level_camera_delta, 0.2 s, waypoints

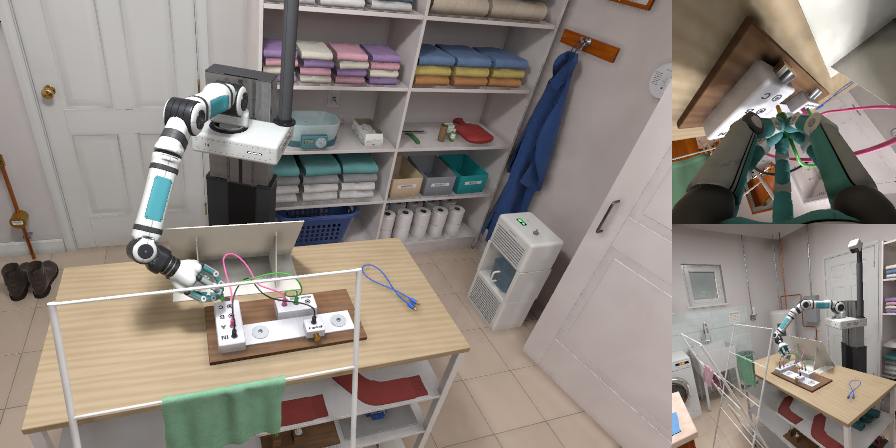R -241 982 979, 76 64 10, 64 -77 8, 8, tips 0 -10 145, 10 -3 145, 10 9 146, -10 9 146, -10 -2 145. Base. Camera 1096, 7 57 82, 99 -12 0

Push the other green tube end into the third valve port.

R523504505500500500492t500503498i495501497m495496497r506496496l504501497 B500500500
